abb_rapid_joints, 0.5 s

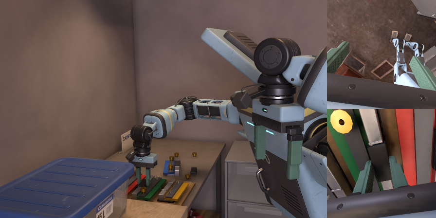R joints 107 63 -99 102 -94 79 -19, 472 -367 49, 0 0 -100, 85 -53 1, 28. L joints 169 73 -108 120 -56 115 -129, 308 369 363, 0 1 -100, 0 -100 -1, 110. Torso joints 455. Base. Camera 653 941 589, -20 -96 -17, -98 21 -3
T_ROB_R: MoveAbsJ [107.4,63.3,-98.8,102.3,-94.2,78.8,-18.7], vmax, fine, tool0;
T_ROB_R: g_MoveTo 28.0;
T_ROB_L: MoveAbsJ [168.5,73.4,-108.2,119.5,-56.1,114.6,-129.1], vmax, fine, tool0;
T_ROB_L: g_MoveTo 110.0;
Set_torso [454.5];
Set_base [0.0,0.0,0.0];

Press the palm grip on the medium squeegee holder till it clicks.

T_ROB_R: MoveAbsJ [107.6,63.5,-98.4,103.0,-94.0,79.5,-18.4], vmax, fine, tool0;
T_ROB_R: g_MoveTo 0.0;
T_ROB_L: MoveAbsJ [168.8,73.4,-108.0,119.4,-56.0,114.8,-129.1], vmax, fine, tool0;
